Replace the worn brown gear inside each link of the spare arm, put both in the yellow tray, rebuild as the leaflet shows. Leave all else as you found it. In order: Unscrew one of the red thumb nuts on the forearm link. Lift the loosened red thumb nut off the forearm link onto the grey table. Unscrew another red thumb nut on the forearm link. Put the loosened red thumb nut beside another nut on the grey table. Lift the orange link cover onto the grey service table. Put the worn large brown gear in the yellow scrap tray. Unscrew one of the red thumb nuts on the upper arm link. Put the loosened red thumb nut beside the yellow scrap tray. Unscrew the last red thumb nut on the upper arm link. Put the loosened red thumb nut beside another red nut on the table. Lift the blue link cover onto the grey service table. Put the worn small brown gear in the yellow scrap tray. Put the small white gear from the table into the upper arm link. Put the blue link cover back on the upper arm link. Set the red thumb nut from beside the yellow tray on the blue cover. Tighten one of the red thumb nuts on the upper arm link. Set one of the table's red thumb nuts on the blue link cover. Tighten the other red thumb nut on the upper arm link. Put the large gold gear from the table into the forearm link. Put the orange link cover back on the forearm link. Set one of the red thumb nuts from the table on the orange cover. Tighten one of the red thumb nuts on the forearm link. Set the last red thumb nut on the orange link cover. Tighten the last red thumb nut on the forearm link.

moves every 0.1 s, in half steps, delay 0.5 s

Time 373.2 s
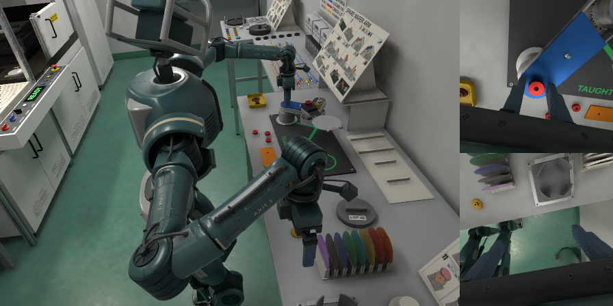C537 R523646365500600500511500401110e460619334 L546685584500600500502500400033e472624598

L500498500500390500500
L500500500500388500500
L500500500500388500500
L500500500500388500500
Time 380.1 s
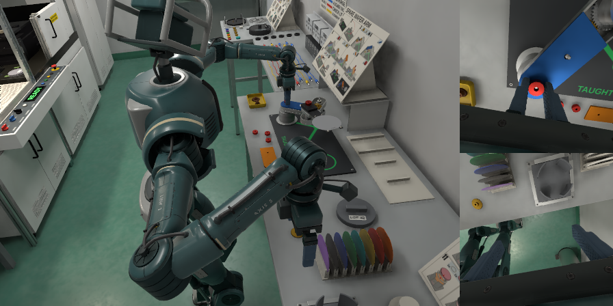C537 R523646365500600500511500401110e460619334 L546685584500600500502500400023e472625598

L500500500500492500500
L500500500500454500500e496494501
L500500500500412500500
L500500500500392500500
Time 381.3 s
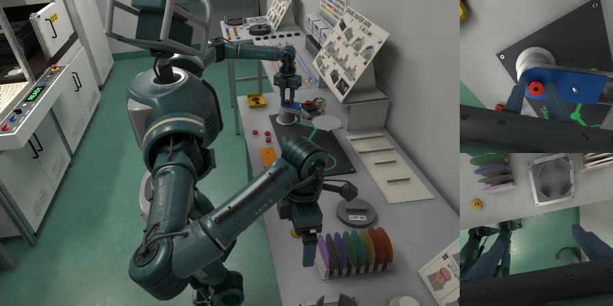C537 R523646365500600500511500401110e460619334 L546685584500600500582500443031e472625598

L500500500500396500500
L500500500500434500500
L500500500500474500500
hold
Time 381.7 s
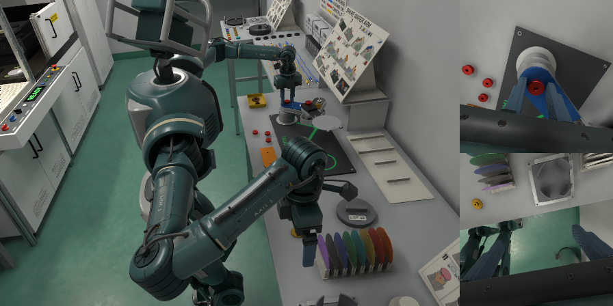C537 R523646365500600500511500401110e460619334 L546685584500600501595500531031e472624598

L500500500500500500479
hold
hold
L500500500
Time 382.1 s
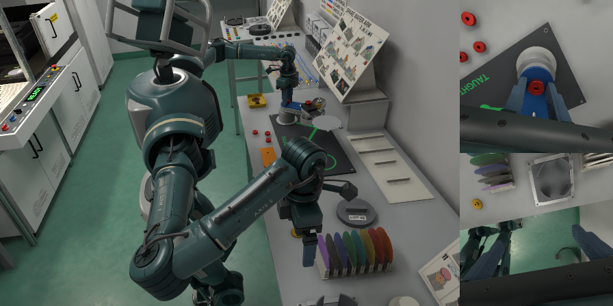C537 R523646365500600500511500401110e460619334 L546685584500600500562500578031e472625598

L500500500500508500500
L500500500500546500500
L500500500500588500500e500496500
L500500500500608500500
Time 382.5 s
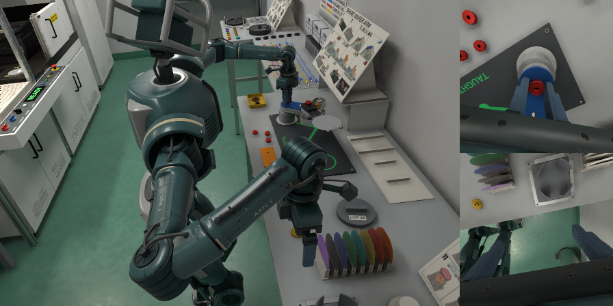C537 R523646365500600500511500401110e460619334 L546685584500600500561500579024e472625598

L500500500500610500500
L500500500499612499500
L500500500499612499500
L500500500499612499500e503494500
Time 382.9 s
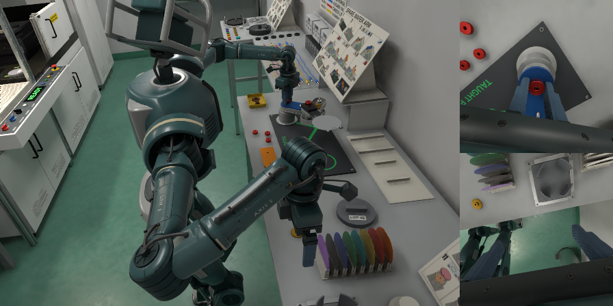C537 R523646365500600500511500401110e460619334 L546685584500600500577500563024e472625598

L501500501500610497500
L501500501500612497500
L501500501500614497500
L501500501500612497500
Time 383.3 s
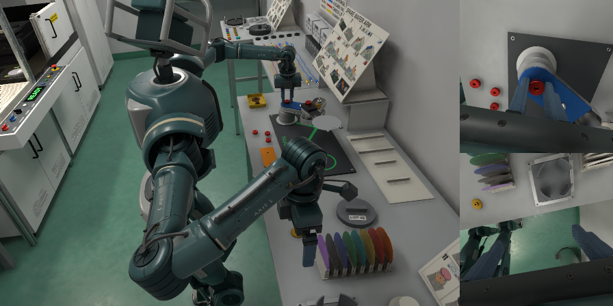C537 R523647365500600500511500401110e460619334 L546685584500600500599500487024e472625598

L501500501500606500500
L500500500500570500500
hold
hold
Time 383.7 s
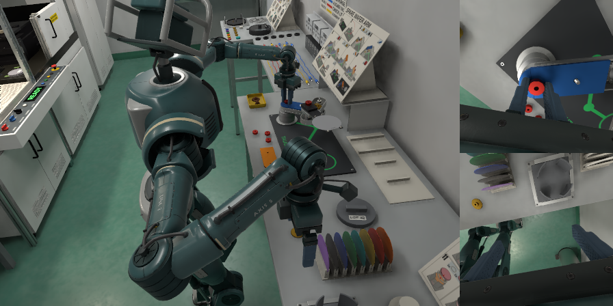C537 R523646365500600500511500401110e460619334 L546685584500600500559500419024e472624598

hold
L499500499500502500510
L499500499500502500509
hold
